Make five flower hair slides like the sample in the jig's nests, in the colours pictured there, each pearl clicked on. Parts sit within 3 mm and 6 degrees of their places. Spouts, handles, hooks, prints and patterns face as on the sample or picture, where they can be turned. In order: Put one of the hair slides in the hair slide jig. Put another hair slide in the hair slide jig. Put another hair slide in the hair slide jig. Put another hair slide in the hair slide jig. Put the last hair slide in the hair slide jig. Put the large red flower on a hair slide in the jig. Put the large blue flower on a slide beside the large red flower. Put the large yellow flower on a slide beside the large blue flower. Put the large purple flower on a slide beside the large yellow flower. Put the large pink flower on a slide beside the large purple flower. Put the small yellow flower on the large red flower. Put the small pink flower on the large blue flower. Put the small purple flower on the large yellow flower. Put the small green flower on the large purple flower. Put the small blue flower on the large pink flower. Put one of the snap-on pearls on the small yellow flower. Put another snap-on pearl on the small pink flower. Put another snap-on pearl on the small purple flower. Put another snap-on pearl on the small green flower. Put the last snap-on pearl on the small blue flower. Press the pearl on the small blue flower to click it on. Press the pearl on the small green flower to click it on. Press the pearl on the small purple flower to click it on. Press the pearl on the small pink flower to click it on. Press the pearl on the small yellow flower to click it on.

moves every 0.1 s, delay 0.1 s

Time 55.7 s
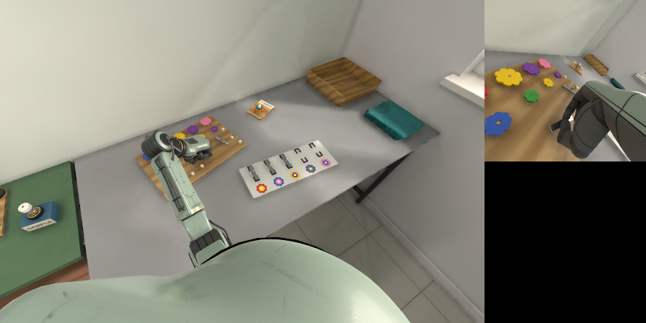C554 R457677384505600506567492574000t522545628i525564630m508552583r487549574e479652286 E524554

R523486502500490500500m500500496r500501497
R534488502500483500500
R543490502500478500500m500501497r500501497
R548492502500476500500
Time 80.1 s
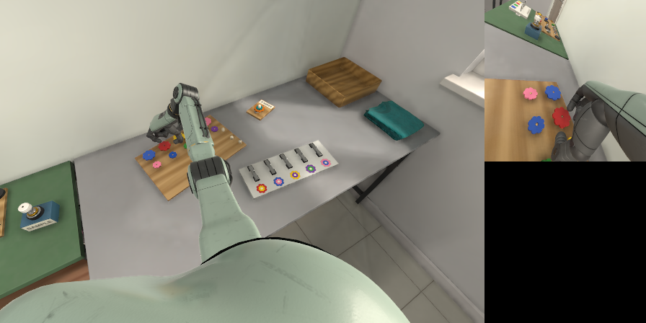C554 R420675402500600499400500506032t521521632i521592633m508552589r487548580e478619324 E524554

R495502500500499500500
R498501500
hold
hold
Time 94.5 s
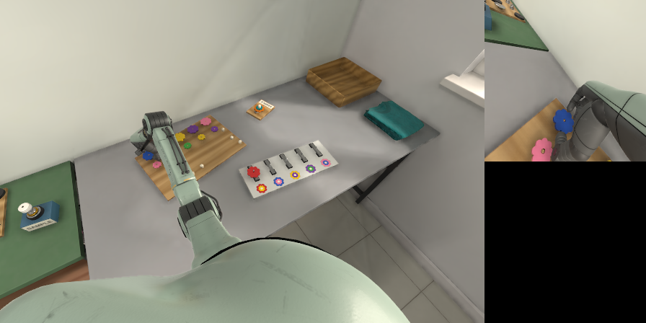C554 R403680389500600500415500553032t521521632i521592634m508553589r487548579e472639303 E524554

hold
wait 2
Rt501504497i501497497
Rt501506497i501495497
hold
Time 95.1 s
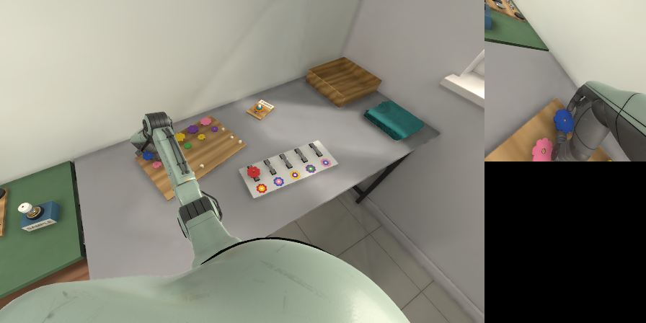C554 R403680389500600500415500553029t522523630i522590632m508553589r487548579e472639303 E524554

Ri500497499
Ri501495500
Rt499497501i500499500
Rt499499501i500498499m500500499
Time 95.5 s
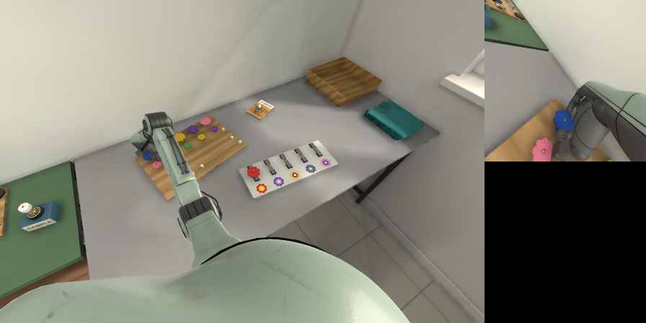C554 R403680389500600500415500553025t522525629i522586631m508553589r487548579e472639303 E524554

Rt500502501i501496498m500500496r500500497
Rt500504500i501494498r500500496
Rm500500496
Rt501506497i501492498m500500496r500500497
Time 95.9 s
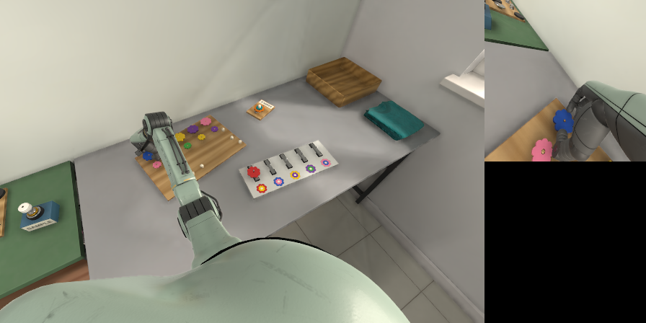C554 R403680389500600500415500553025t521525630i522586630m508553586r487548576e472639303 E524554

Rm500500496r500500497
R501498499m500500496r500500497
R500494499m500500496r500501497
R503489500m500500496r500501497
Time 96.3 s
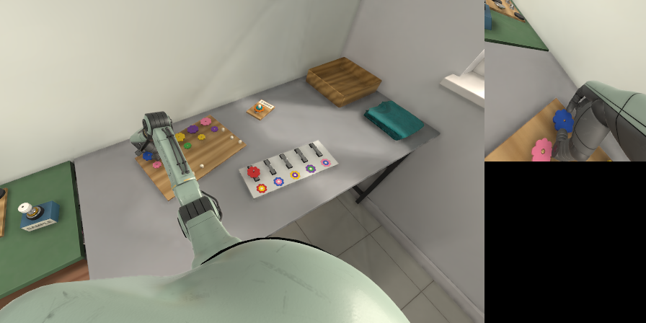C554 R403680389500600500415500553025t522525629i522586631m508553581r487549573e472639303 E524554

R508486500m500500497r500501497
R517487500m500501497r500501497
R528489499500501500500
R539490499500502500500
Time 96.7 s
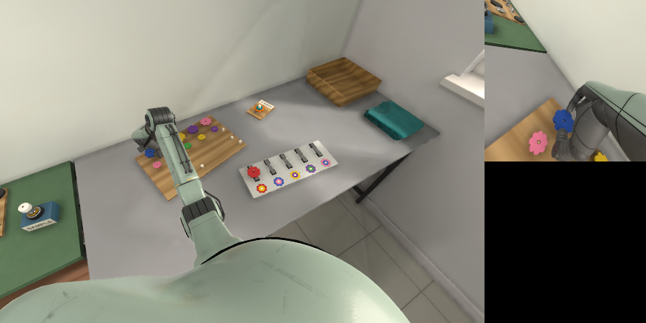C554 R408674389500600501415499553025t522525629i522586631m508553576r487550569e474639303 E524554

R548491499499502500500r500502499
R553493499499502500500
R555495499500502500500
R555496499499503499500
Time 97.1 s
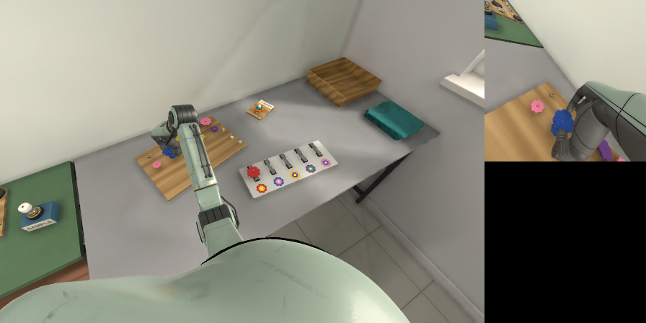C554 R429671389499600501417499556025t522525629i522586631m508554576r487552567e483645301 E524554

R555496499499503499500
R555498499
R555499499499502500500
R555498500499503499500
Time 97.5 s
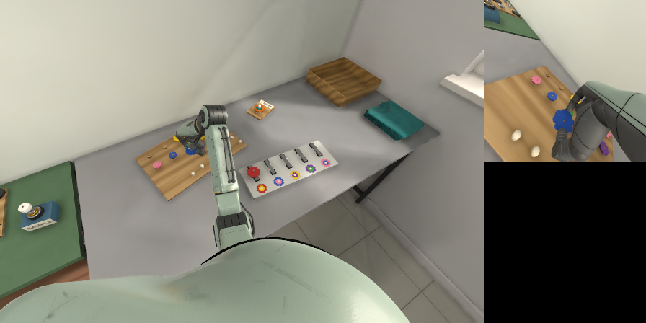C554 R453669388499600501419499559025t522525629i522586631m508554576r487552567e494649298 E524554

R555499499499503499500
R555500499500503499500
R555500499
R554500499499502499500t499505498
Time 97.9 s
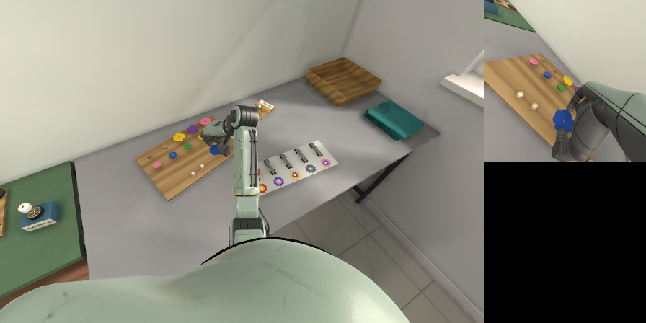C554 R477669387499600501422499562025t522525629i522586631m508554576r487552567e504651296 E524554

R554501499499503500500
R555501499499503500500
R555501499500502499500
R554501499500502499500
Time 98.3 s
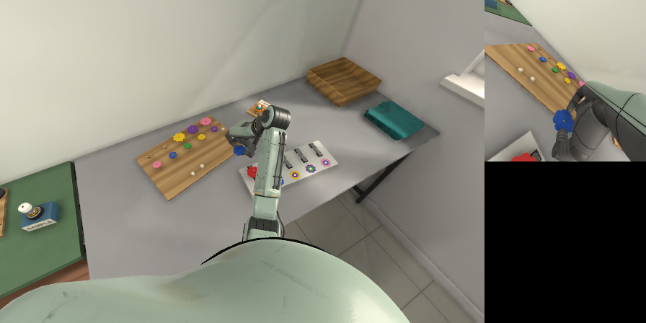C554 R502669387499600500424499565025t522525629i522586631m508554576r487552567e513651295 E524554

R554502499500503499500
R550503499499503499500
R543503499499502500500
R534503500
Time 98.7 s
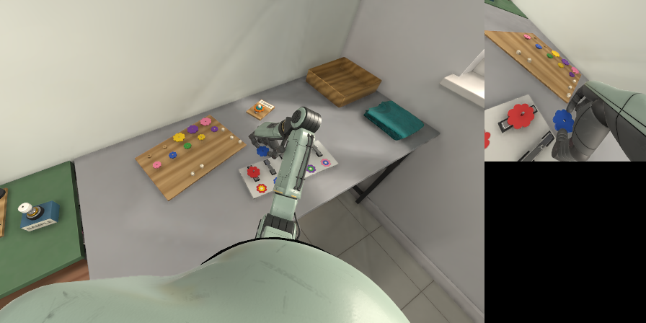C554 R524670386499600500427500568025t522525629i522586631m508554576r487552567e523649296 E524554

R525503500500501499500
R517503499
R511502500500501499500
R506502500
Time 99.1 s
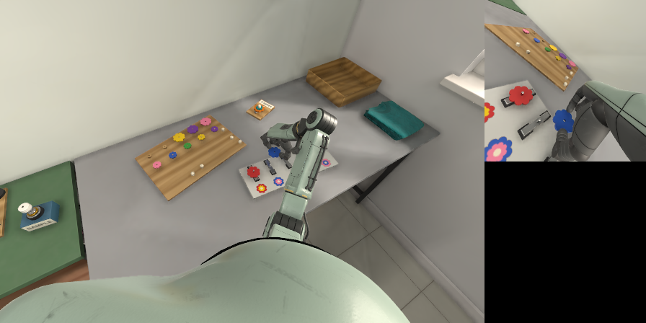C554 R534672386500600500427500569025t522525629i522586631m508554576r487552567e528647296 E524554

hold
Rt499505499i501491497
R500500500
hold
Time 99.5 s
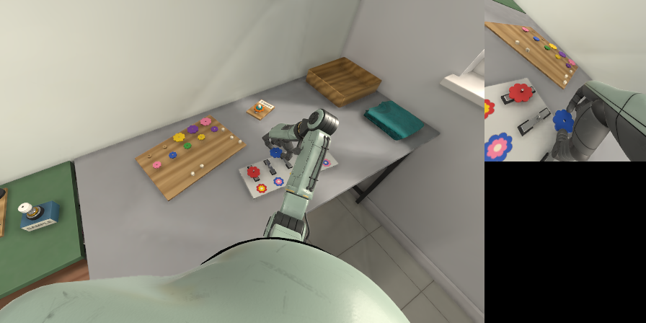C554 R535672386500600500428500569025t522525630i522586631m508554576r487552567e529647296 E524554

hold
hold
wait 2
R497500494
R493500488
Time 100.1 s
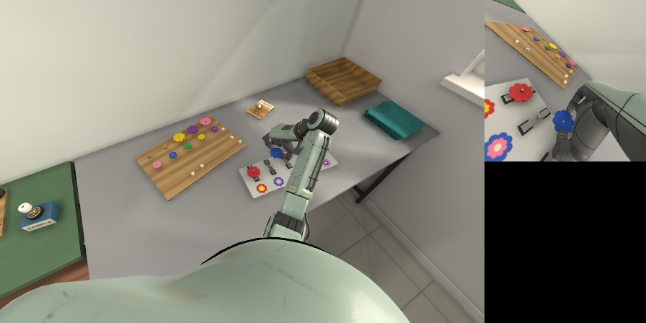C554 R535672386500600500428500569026t521525630i522585631m508554576r487552567e529647296 E524554

R490502483
R488503481
R489503482
R492503486
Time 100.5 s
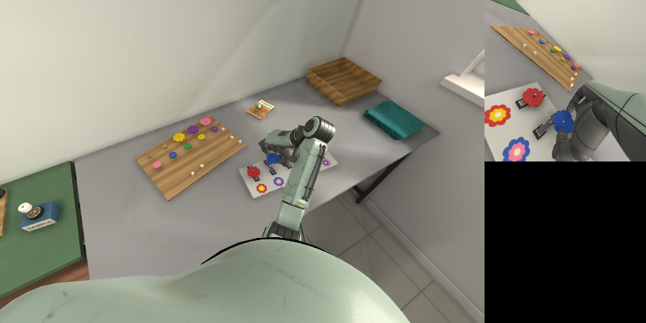C554 R531673379500600500428500569026t521525630i522585631m508554576r487552567e526651291 E524554

R495504491
R497504495
R499503499
R500503500
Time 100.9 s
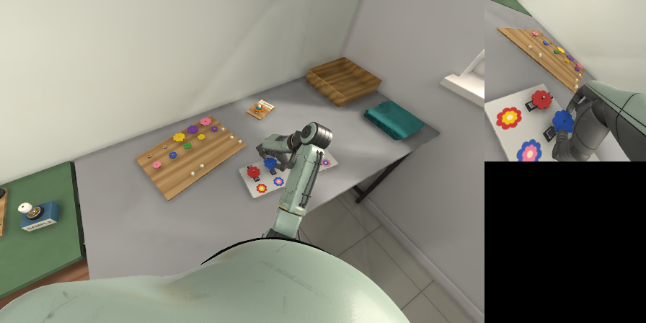C554 R529675375500600500428500569026t521525630i522585631m508554576r487552567e524654286 E524554

R500504500
R500504500500501500500
R500504500
R500503500
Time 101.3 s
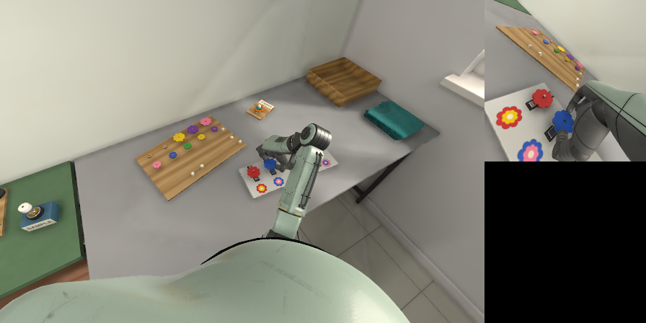C554 R529676375500600500428500570026t521525630i522585631m508554576r487552567e523654286 E524554

R500502500
hold
hold
hold
R500503500
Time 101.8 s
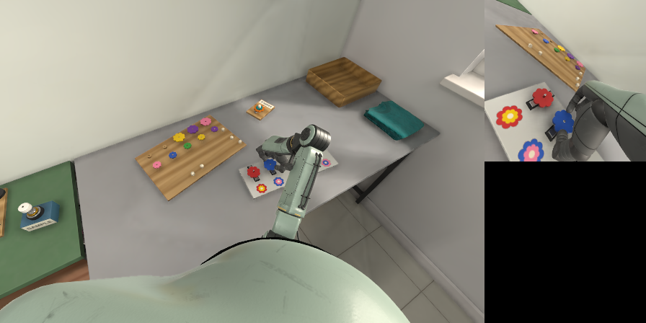C554 R529677375500600500428500570026t521525630i522585631m508554576r487552567e523655285 E524554

R500505500
R500505500
R500504500t500504498i501494497
Rt500501499i500498499
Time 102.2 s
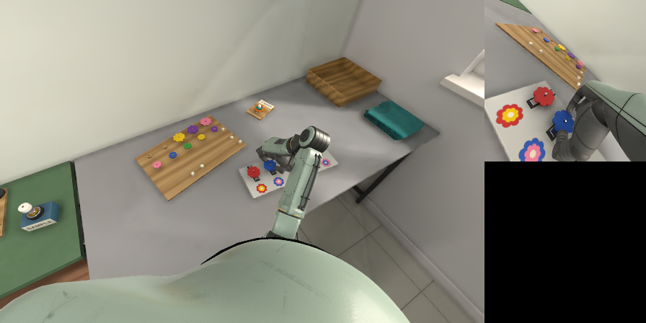C554 R529679375500600500428500570026t521525630i522585631m508554576r487552567e523655285 E524554

Rt500499500i500501500
hold
Rt500498500i500501500
Rt500498500i500504500m500499505r500498504
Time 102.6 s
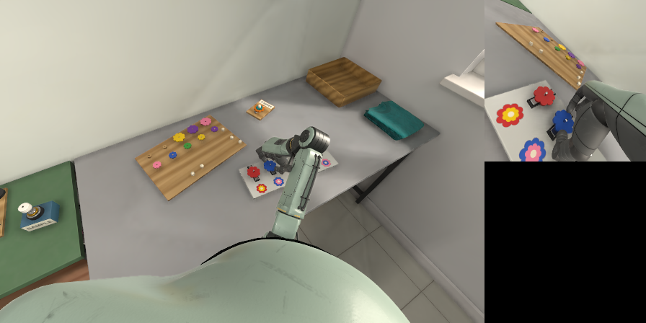C554 R529679375500600500428500570027t521524630i522586631m508554576r487552567e523655285 E524554

Rt500499499m500498508r500499506
Rt501500499m500498509r500499506
Rt501501499m500500507r500499506
R500497500m500501505r500498505
